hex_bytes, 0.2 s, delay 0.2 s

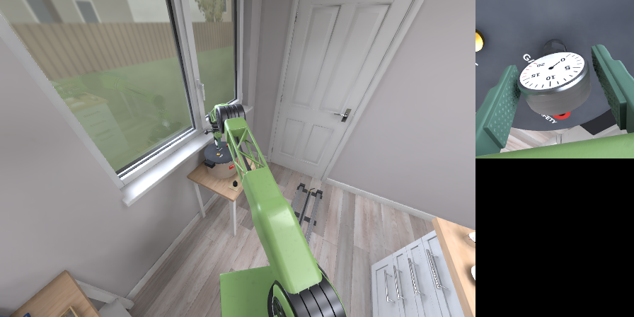R -169 784 1086, 0 100 0, -50 0 86, 68. Base. Head -8 41. Camera 1048, 0 66 75, 100 0 0

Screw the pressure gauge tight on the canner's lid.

7FD80580081180980BBAD800800800800800
